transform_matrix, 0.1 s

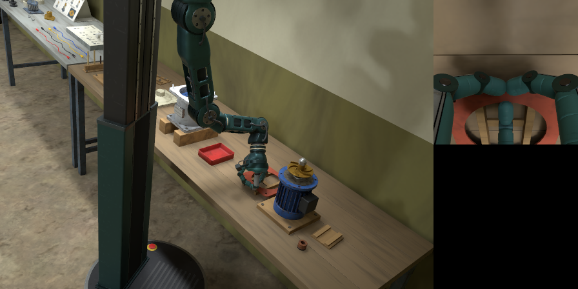R 325 187 12, 0 0 -100, -47 88 0, 13, tips 0 -9 137, 8 4 137, -23 13 137. Base. Camera 548 -1179 986, -24 83 -51, 93 35 13
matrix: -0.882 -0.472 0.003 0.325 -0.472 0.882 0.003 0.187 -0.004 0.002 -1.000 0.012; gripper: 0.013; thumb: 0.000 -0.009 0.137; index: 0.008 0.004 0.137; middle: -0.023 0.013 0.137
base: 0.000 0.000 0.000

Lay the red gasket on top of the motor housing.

matrix: -0.881 -0.473 0.003 0.325 -0.473 0.881 0.000 0.187 -0.003 -0.001 -1.000 0.014; gripper: 0.000; thumb: 0.000 -0.006 0.134; index: 0.003 0.002 0.133; middle: -0.018 0.010 0.135
